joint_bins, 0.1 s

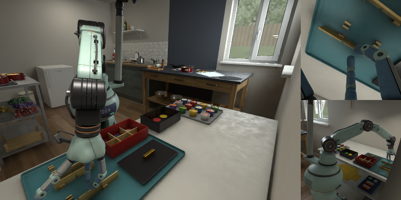R joints 30 55 61 -5 52 -117, 544 -365 844, 0 -17 -99, -1 99 -17, 79, tips 0 -111 126, 13 8 146, -13 8 146. Torso joints 263. Base. Camera 882 -470 1194, -64 69 -33, 73 68 0

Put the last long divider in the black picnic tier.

128 129 128 128 127 128 141 128 128 128 128 128 128 128 128 128 128 128 128 128
